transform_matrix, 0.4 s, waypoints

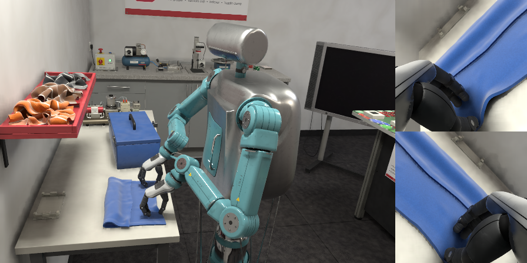R 339 -121 19, 1 0 -100, 100 -1 1, 27, tips 15 26 124, 21 68 126, 4 68 126. L 340 75 19, 2 0 -100, -100 1 -2, 27, tips 15 -26 124, 21 -68 126, 4 -68 125. Base. Camera 441 1133 768, -21 -91 -37, -98 20 6
right matrix: 0.010 1.000 0.013 0.339 1.000 -0.010 -0.002 -0.121 -0.001 0.013 -1.000 0.019; gripper: 0.027; thumb: 0.015 0.026 0.124; index: 0.021 0.068 0.126; middle: 0.004 0.068 0.126
left matrix: -0.009 -1.000 0.017 0.340 -1.000 0.009 0.000 0.075 0.000 -0.017 -1.000 0.019; gripper: 0.027; thumb: 0.015 -0.026 0.124; index: 0.021 -0.068 0.126; middle: 0.004 -0.068 0.125
base: 0.000 0.000 0.000

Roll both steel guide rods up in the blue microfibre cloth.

right matrix: 0.010 1.000 0.013 0.340 1.000 -0.010 -0.002 -0.121 -0.002 0.013 -1.000 0.014; thumb: 0.015 0.025 0.124
left matrix: -0.009 -1.000 0.016 0.340 -1.000 0.009 0.000 0.075 0.000 -0.016 -1.000 0.015; gripper: 0.028; thumb: 0.016 -0.025 0.124; index: 0.021 -0.068 0.125; middle: 0.004 -0.069 0.125
